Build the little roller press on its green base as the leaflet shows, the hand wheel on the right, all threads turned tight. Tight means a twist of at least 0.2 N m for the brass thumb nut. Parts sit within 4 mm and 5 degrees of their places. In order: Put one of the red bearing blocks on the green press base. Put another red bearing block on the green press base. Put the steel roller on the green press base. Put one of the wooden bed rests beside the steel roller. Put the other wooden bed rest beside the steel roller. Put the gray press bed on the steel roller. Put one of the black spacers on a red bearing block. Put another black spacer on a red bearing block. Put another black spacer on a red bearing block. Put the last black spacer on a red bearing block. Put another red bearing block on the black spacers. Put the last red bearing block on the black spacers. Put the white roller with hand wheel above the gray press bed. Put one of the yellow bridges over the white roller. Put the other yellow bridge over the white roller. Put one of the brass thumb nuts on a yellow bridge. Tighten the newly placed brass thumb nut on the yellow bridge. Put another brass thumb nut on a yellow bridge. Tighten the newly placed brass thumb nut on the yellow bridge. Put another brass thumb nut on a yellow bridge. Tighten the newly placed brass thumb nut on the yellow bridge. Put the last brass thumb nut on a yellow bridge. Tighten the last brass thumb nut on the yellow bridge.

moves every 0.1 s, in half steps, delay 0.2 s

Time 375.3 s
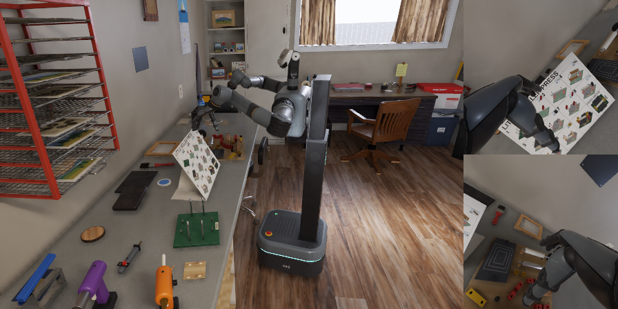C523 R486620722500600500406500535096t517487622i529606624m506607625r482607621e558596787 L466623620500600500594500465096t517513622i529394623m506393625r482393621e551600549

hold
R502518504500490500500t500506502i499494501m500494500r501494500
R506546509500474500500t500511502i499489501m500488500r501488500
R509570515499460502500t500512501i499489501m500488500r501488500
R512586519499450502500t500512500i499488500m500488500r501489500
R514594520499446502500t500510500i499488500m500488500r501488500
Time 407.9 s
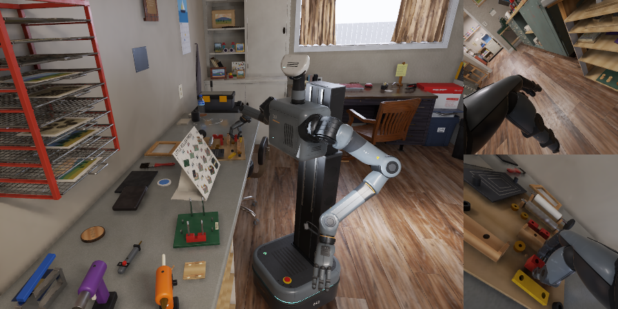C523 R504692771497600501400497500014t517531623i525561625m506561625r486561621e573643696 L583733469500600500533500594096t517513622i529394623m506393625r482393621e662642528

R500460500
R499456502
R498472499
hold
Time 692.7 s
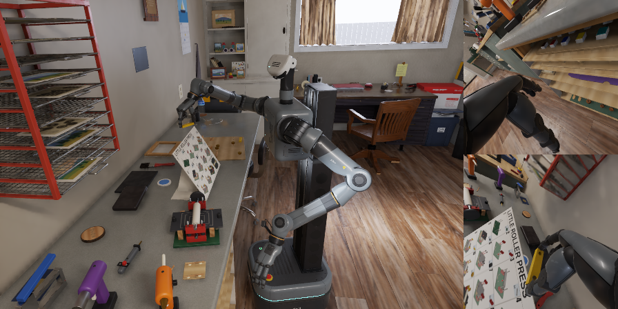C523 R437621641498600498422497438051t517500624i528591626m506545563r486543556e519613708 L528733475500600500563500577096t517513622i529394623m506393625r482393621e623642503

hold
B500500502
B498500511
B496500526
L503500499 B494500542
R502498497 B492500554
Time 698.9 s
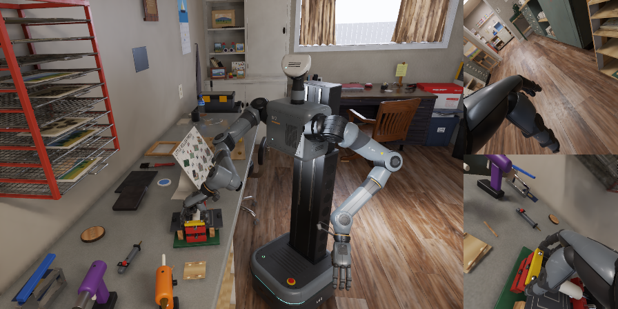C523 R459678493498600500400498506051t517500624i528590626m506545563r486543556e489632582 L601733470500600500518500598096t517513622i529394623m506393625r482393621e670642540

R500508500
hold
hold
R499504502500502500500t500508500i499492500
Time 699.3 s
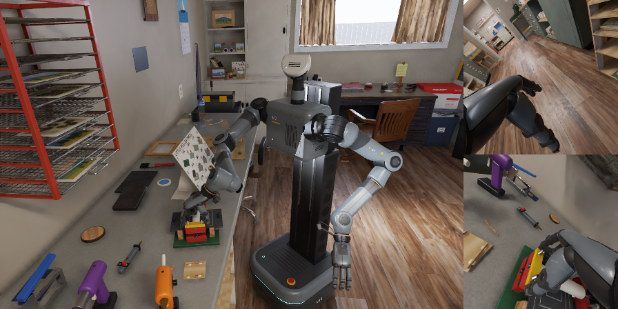C523 R459679492498600500400498506051t517500624i528590626m506545563r486543556e490632582 L601733470500600500518500598096t517513622i529394623m506393625r482393621e670642540

Rt500501500i500499500
Rt500499500i500501500
Rt500499500i500501500
Rt500498501i500502501
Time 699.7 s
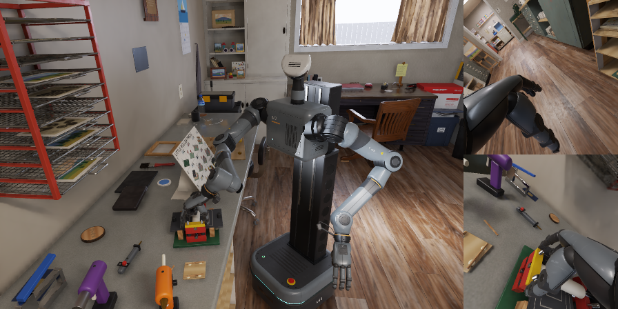C523 R459679493498600500400498507054t517498624i528592625m506545563r486543556e490633582 L601733470500600500518500598096t517513622i529394623m506393625r482393621e670642540

Rt500498501i500502501
Rt501495499i501506500m500499504r500499503
R500494500500498500500t500496499i500506499m500500506r500499505
R500468500m500500506r500500506
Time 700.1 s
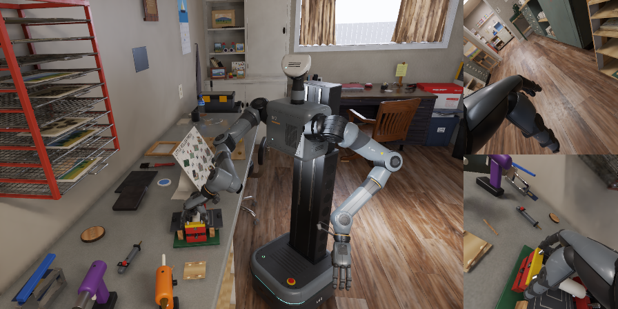C523 R459679493498600500400498507058t517495624i528596626m506545564r487542557e490633582 L601733470500600500518500598096t517513622i529394623m506393625r482393621e670642540

R495438504m500500506r500499506e483474501
R479418522i500501500m500499505r500499505e467468515
R462414543i500501500m500499504
R449420565500498500500
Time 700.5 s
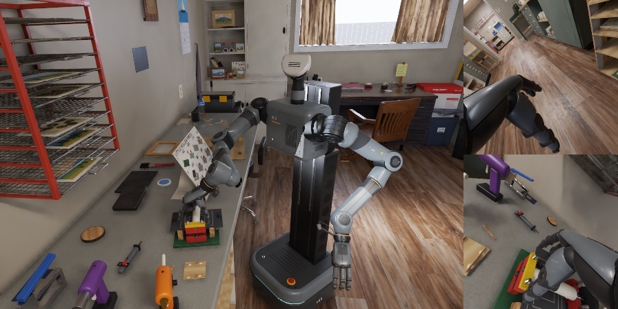C523 R457668495498600500400498506064t517492623i528600625m506544572r487541565e486628584 L601733469500600500518500598096t517513622i529394623m506393625r482393621e670642540

R444428581498498499500r500500501
R444436592498496499500m500500501
R448444600498496499500e457494593
R453450605498496499500e463492599
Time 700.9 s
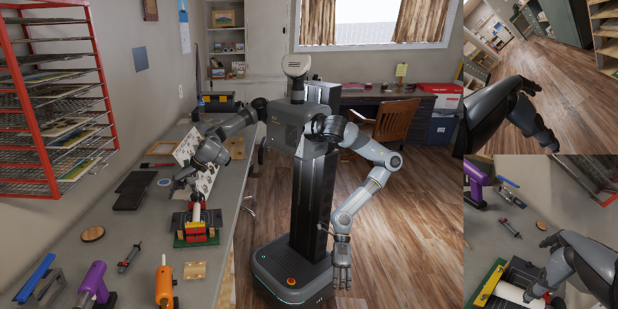C523 R446651511498600498400498504064t517492623i529601625m506543574r487541566e476626599 L601733470500600500518500598096t517513622i529394623m506393625r482393621e670642540

R456454607498494499500e473496601
R458460610498494499500e482496606
R462464615498494499500
R466466617497494501500
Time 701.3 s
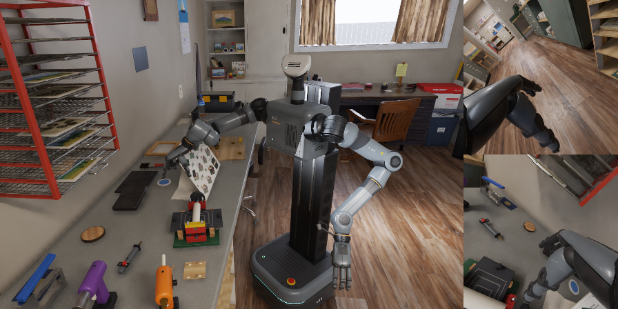C523 R436641535498600496400498500064t517492623i529601625m506543575r487541567e470625622 L601733470500600500518500598096t517513622i529394623m506393625r482393621e670642540

R470468618496496500500
R476472619497496498500
R480476621498494499500
R483478623498494499500e541480617
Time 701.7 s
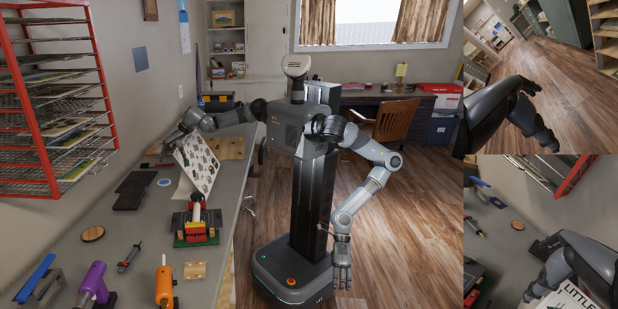C523 R430634561498600492400497496064t517492623i529601625m506544575r487541567e472625647 L601733470500600500518500598096t517513622i529394623m506393625r482393621e670642540

R486480623498496499500
R490482623498496499500
R495486623498496499500e571508590
R498488626497496501500e576530572
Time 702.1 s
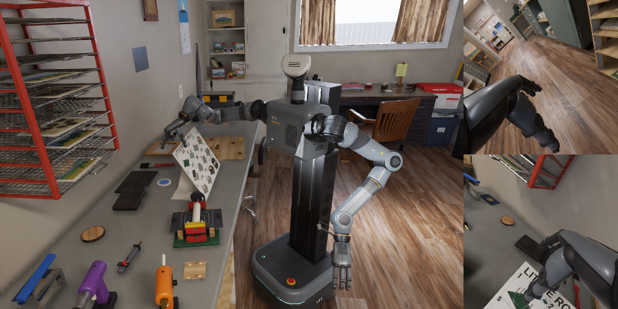C523 R428629591498599490400497491064t517492623i529601625m506544575r487541567e484621672 L601733470500600500518500598096t517513622i529394623m506393625r482393621e670642540

R500490627498498499500e574550552
R504494627498498499500
R507496626
R513500625
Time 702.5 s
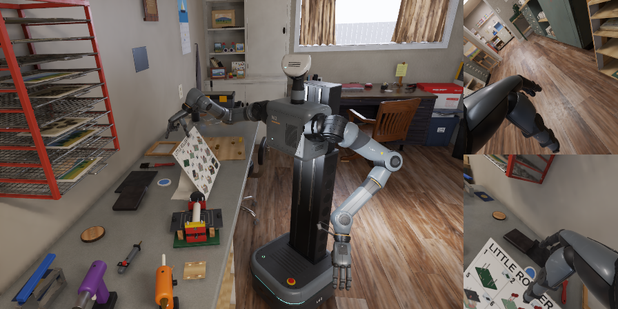C523 R429627615498599487401496488064t517492623i529601625m506544575r487541567e501631684 L601733470500600500518500598096t517513622i529394623m506393625r482393621e670642540

R515502624501502498500
R520506625502514497500
R523508624500526496500
R525510623501536494500
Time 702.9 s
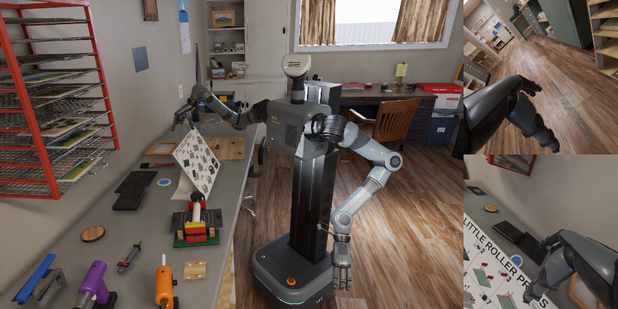C523 R433627646498599488400497494064t517492623i529601625m506544575r487541567e515640688 L601733470500600500518500598096t517513622i529394623m506393625r482393621e670642540

R529514621502542492500e557504521
R534516621501544494500e566492526
R536518621501546494500e562498517
R540520618501546494500e568490518
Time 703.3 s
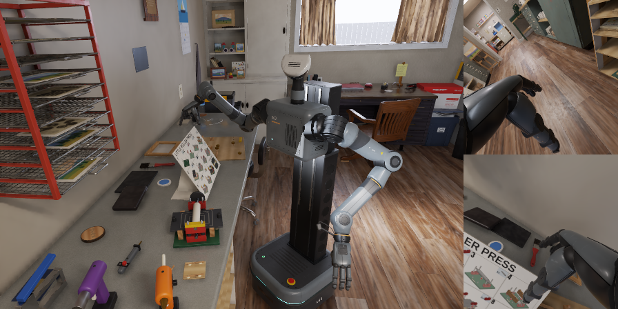C523 R441629672498599489403501524064t517492623i529601625m506543575r487541567e528642692 L601733470500600500518500598096t517513622i529394623m506393625r482393621e670642540

R545524614501546494500e568486518
R548524614504546493500e560496509
R549526612503546495500e550504498
R553530609505546496500
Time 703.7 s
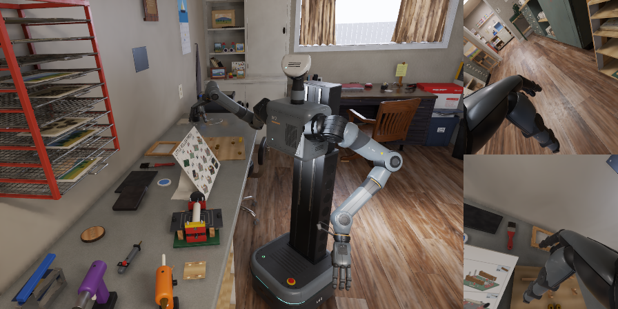C523 R451634698498600491417504556064t517492623i529601625m506544575r487541567e542641695 L601733470500600500518500598096t517513622i529394623m506393625r482393621e670642540

R556534607505546496500
R560536602505548496500
R562538601503548495500
R564542598503548495500e540504492
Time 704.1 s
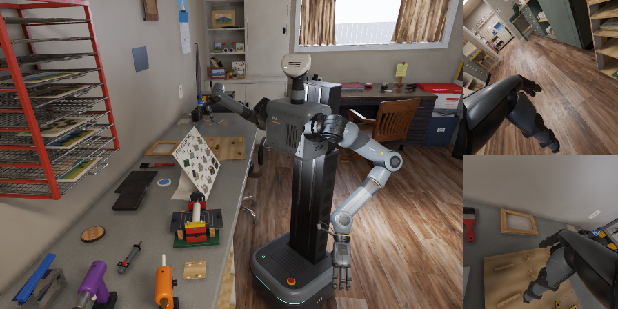C523 R464641721498600494442504581064t517492623i529601625m506544575r487541567e553643693 L601733470500600500518500598096t517513622i529394623m506393625r482393621e670642540

R566544595505548496500e540504492
R570546592507548497500e535508489
R572548589505548499500e523518481
R574554583504546498500e515522479
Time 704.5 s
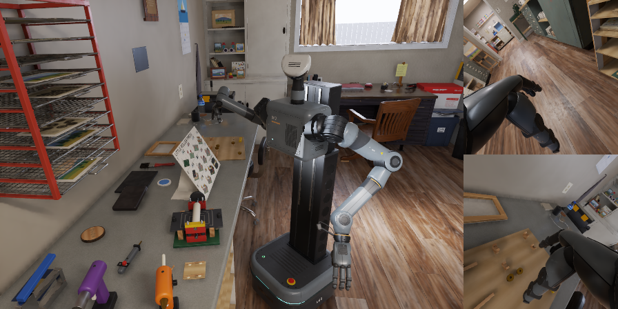C523 R477649739499600497471503596064t517492623i529601625m506543575r487541567e561644691 L601733470500600500518500598096t517513622i529394623m506393625r482393621e670642540

R576558579504546498500e516518482
R579562574504548498500e517514484
R581566571505544499500e517512484
R578570564505530499500e523512481
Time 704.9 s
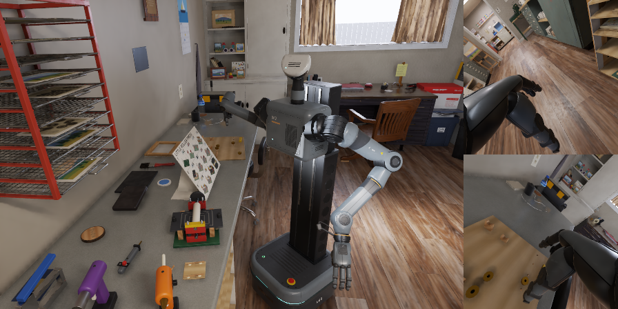C523 R495660757499600499506501600064t517492623i529601625m506543575r487541567e564647687 L601733470500600500518500598096t517513622i529394623m506393625r482393621e670642540

R576574556503516499500e530510478
R567572543
R556566532
R538560518503500499500
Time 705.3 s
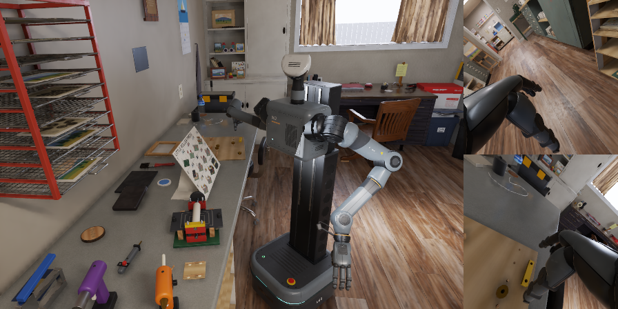C523 R512675770500600502521499598064t517492623i529601625m506544575r487541567e570649683 L601733470500600500518500598096t517513622i529394623m506393625r482393621e670642540

R522550511
R510530504
R503510499500500500500
hold
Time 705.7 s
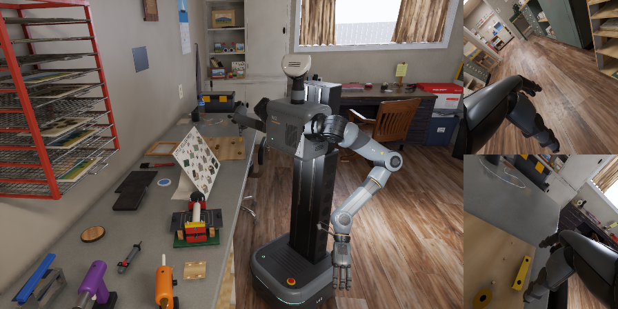C523 R518686773500600503522498598064t517492623i529601625m506543575r487541567e572651680 L601733470500600500518500598096t517513622i529394623m506393625r482393621e670642540

R500500500
R497504501
R493520500
R487536502
R490542501
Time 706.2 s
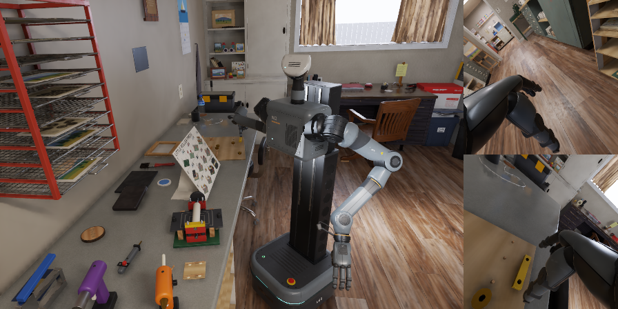C523 R517687773500600503522498598064t517492623i529601625m506543575r487541567e571652679 L601733470500600500518500598096t517513622i529394623m506393625r482393621e670642540

R496540500500498500500
R501536498
R501526498
R500514500
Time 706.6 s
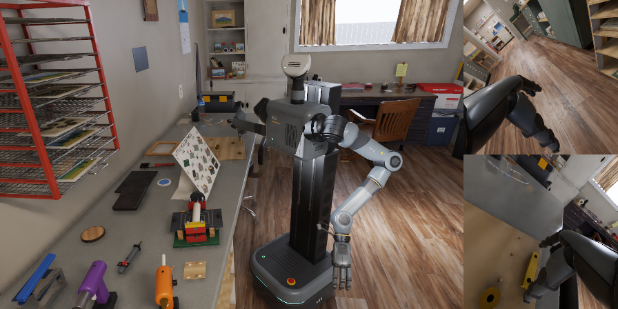C523 R516695773500600502521498598064t517492623i529601625m506544575r487541567e570654678 L601733470500600500518500598096t517513622i529394623m506393625r482393621e670642540

hold
R500500500
hold
hold
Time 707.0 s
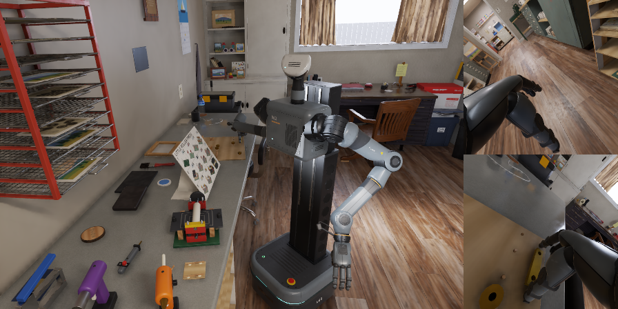C523 R516698773500600502521498598064t517492623i529601625m506544575r487541567e569655678 L601733470500600500518500598096t517513622i529394623m506393625r482393621e670642540

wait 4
Rt500506500i499495500
R501500503500502500500t500512500i499490500
Rt500512500i499490499
R500500500501498498500t500501500i500497500
Rt500503501i500497501m500500499r500500499
R501500498500500500500t501510502i500490502m500500497r500500497
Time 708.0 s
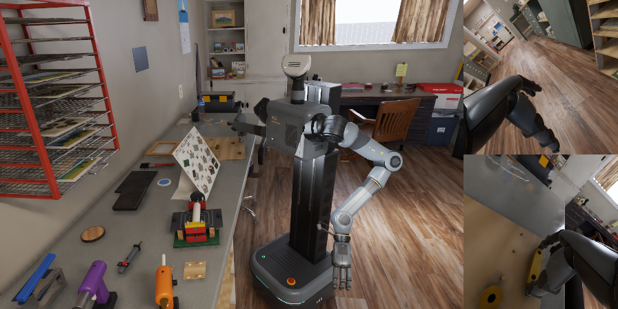C523 R516698774500600502522498598051t517501623i528593625m506544575r487541567e569655678 L601733470500600500518500598096t517513622i529394623m506393625r482393621e670642540

R500500500t501515501i499486501
Ri499487501m500500497r500500497
Rt501515500i499487500m500500497r500500497
R500500500m500500497
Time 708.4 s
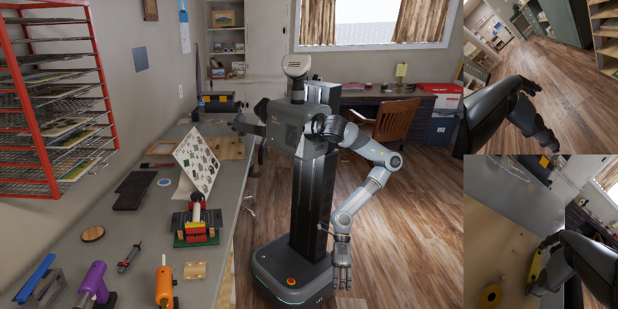C523 R516698773500600502521498598050t516501624i528592626m506544572r487541564e569655678 L601733470500600500518500598096t517513622i529394623m506393625r482393621e670642540

Rm500500497r500500497
Rm500500497
R500490500m500500497r500500497
R500480500
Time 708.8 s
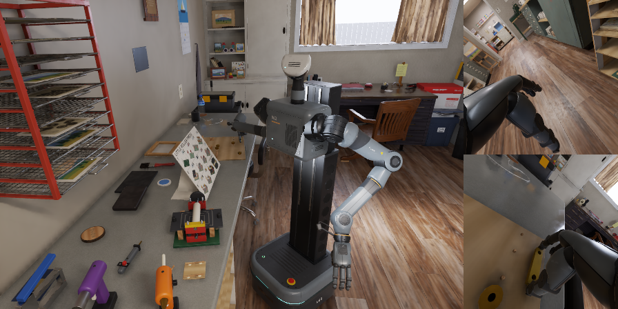C523 R516698773500600502521498598050t516501624i528592626m506544568r487541560e569655678 L601733470500600500518500598096t517513622i529394623m506393625r482393621e670642540

R500472500i499486501m500500497r500501498
R500468500
R500460500e510486511
R500458500m500501499r500501499
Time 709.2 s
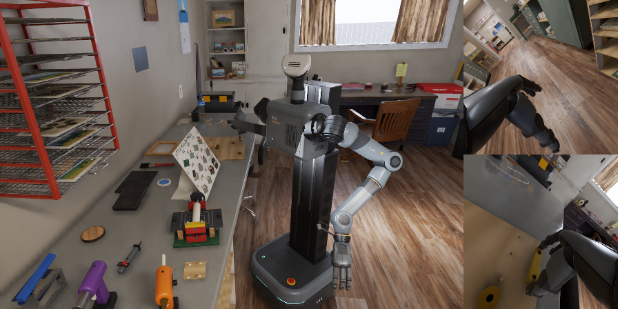C523 R516693773500600503521497598050t516502624i528592626m506544565r487542558e570654679 L601733470500600500518500598096t517513622i529394623m506393625r482393621e670642540

R500472500
hold
hold
hold
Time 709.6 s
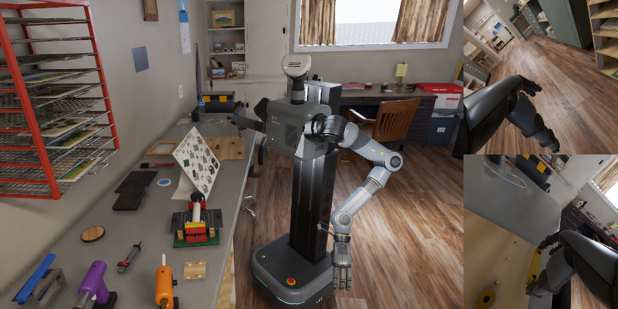C523 R516687773500600503521497598050t516502624i528592626m506545564r486542557e571652680 L601733470500600500518500598096t517513622i529394623m506393625r482393621e670642540

R490472494
R475442487
R456424476
R440418464501496503500
R428418453501490505500e479488520
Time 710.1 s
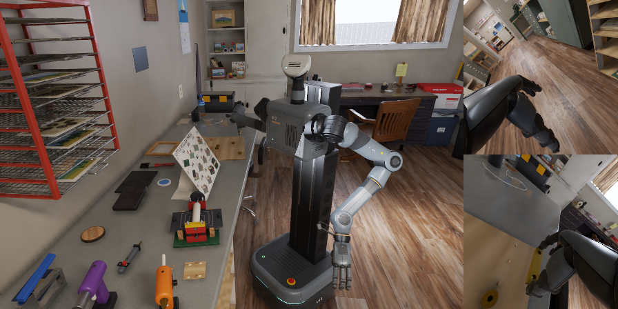C523 R512679771500600503521497598050t516502624i528592626m506545564r486542557e569650683 L601733470500600500518500598096t517513622i529394623m506393625r482393621e670642540

R422420448501482505500e477486519
R421426442501478505500e472490518
R418430438500476507500t503514501e469492516
R416434434501476505500e466492517
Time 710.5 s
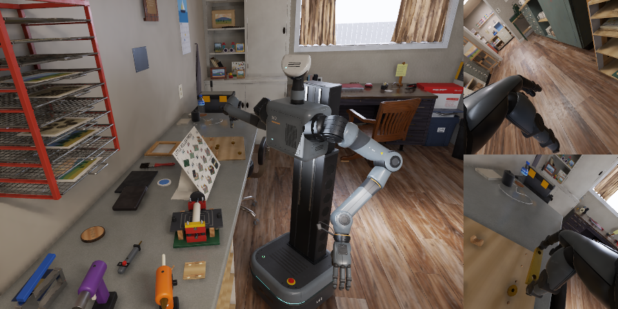C523 R496661761496600504511496599050t516502624i528592626m506545564r486542557e564648687 L601733470500600500518500598096t517513622i529394623m506393625r482393621e670642540

R415438432503476507500e462492517
R417444428502474508500e461494514
R417446426502474508500e457492513
R418448424505474508500e452490513
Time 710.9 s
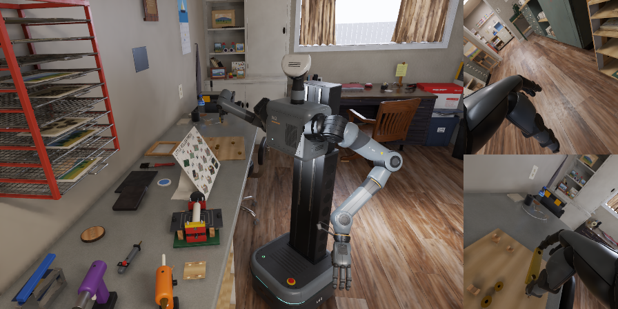C523 R477647747491599505493494600050t517502624i528592626m506545564r486542557e556646690 L601733470500600500518500598096t517513622i529394623m506393625r482393621e670642540

R417452421505474508500e451490512
R419458418503476507500e447488510
R420460416503476507500e446486507
R420462412505476508500e445484506
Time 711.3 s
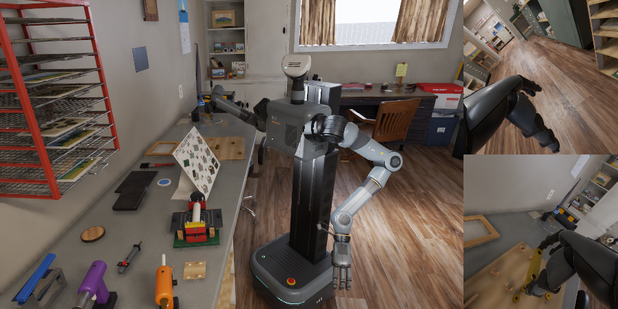C523 R458636730484599506474490596050t517502624i528592626m506545564r486542557e545644693 L601733470500600500518500598096t517513622i529394623m506393625r482393621e670642540

R421466410505476508500e446484504
R424470406506476506500e444482503
R425474405504476505500e441478501
R428478402504476505500e443478498
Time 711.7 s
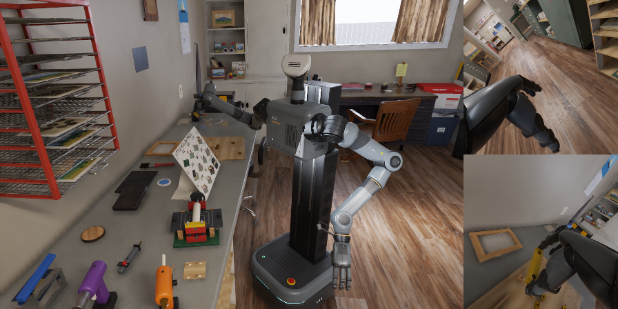C523 R440628710479597507458485589050t517502624i528592626m506545564r486542557e532639694 L601733470500600500518500598096t517513622i529394623m506393625r482393621e670642540

R429480401504476505500e442472495
R433482398505478503500e440468494
R435486395505478503500e440464491
R438492394505478503500e440462487
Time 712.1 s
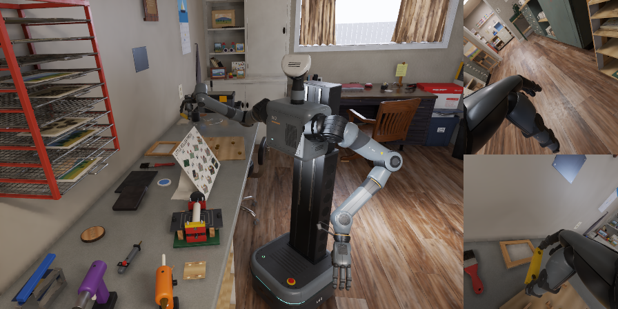C523 R422623686475596507442479578050t517502624i528592626m506545564r486542557e519633694 L601733470500600500518500598096t517513622i529394623m506393625r482393621e670642540

R442494392504478500500e439458484
R446498389503480499500e440452482
R448500386503480499500
R453504382503480499500
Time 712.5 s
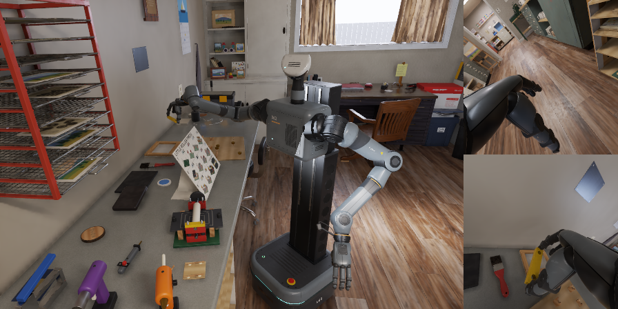C523 R410622665474596507431476569050t517502624i528592626m506545564r486542557e505623691 L601733470500600500518500598096t517513622i529394623m506393625r482393621e670642540

R458508381503480499500
R465512380504480498500
R472514380502482497500
R478518379500482496500
